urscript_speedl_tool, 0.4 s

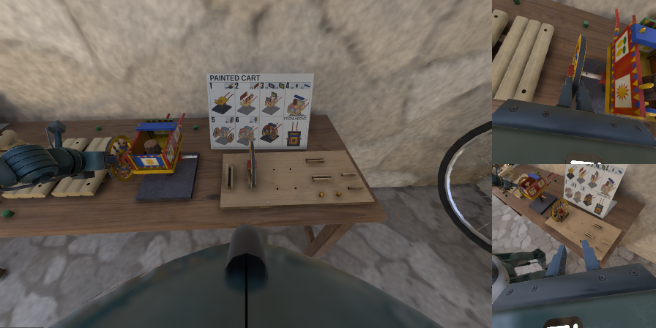R 392 170 216, -58 64 50, 65 -1 76, 30. L -423 412 389, -2 70 72, 100 -1 4, 9. Base. Head 0 48. Camera 545, 0 74 67, 100 0 0

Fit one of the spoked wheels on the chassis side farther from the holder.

speedl(in_tool([0.000, 0.000, 0.000, 0.00, 0.00, 0.00]), a=5) # right
rq_move(185) # right
speedl(in_tool([0.000, 0.022, 0.001, 0.00, 0.00, 0.00]), a=5) # left
rq_move(255) # left
set_base([0.000, 0.000, 0.000])
set_head([0.00, 0.00])
